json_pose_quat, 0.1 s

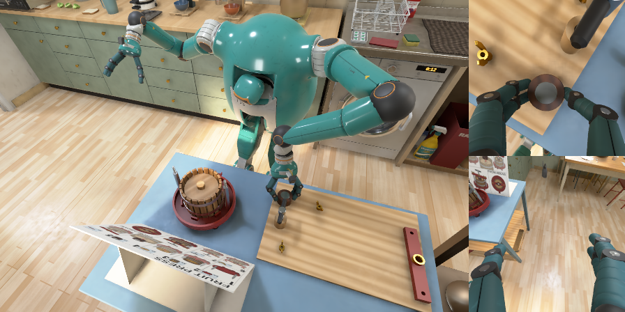R 286 -516 1064, 75 11 -65, 27 -95 16, 126, tips 0 -75 146, 12 74 147, -12 74 147. L 381 244 817, 26 20 -94, 61 -79 0, 45, tips 0 31 145, 12 -31 146, -12 -31 146. Base. Camera 893 357 1581, -58 -35 -73, -47 88 -5
{"right": {"position": [0.286, -0.516, 1.064], "rotation": [0.014, 0.894, 0.160, 0.419], "gripper": 0.126, "thumb": [0.000, -0.075, 0.146], "index": [0.012, 0.074, 0.147], "middle": [-0.012, 0.074, 0.147]}, "left": {"position": [0.381, 0.244, 0.817], "rotation": [0.056, -0.933, -0.320, -0.157], "gripper": 0.045, "thumb": [0.000, 0.031, 0.145], "index": [0.012, -0.031, 0.146], "middle": [-0.012, -0.031, 0.146]}, "base": [0.000, 0.000, 0.000]}

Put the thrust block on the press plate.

{"left": {"position": [0.381, 0.243, 0.837], "gripper": 0.030, "thumb": [0.000, 0.012, 0.140], "index": [0.012, -0.014, 0.142], "middle": [-0.012, -0.015, 0.142]}}
